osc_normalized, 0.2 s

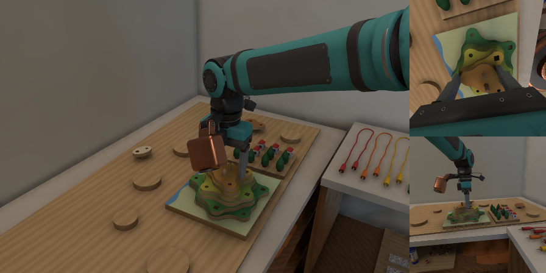R 713 -6 48, 0 0 -100, -90 -43 0, 79. Camera 184 407 503, 73 -49 -49, -56 -83 -1

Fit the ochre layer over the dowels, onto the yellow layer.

[0.000, -0.004, -0.003, 0.000, 0.000, 0.000, -0.72]
